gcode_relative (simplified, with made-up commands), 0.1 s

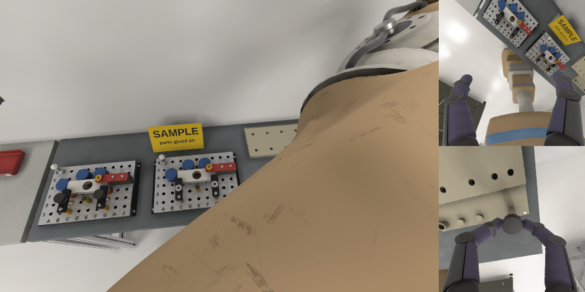R -58 -608 75, -1 0 -100, -85 -53 0, 28, tips 0 -22 146, 0 23 146. L 402 77 527, 0 0 -100, 0 -100 0, 126, tips 0 75 146, 0 -74 147. Base. Head -49 60. Camera 57 -54 723, 33 -37 -87, -75 -66 0

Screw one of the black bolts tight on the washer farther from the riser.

T1 G91 G1 X0.0 Y0.0 Z0.0 A0.0 B0.0 C0.0 S11.0
T1 M100 (thumb) 0.0 2.5 -0.6
T1 M100 (index) 0.0 -3.5 -1.6
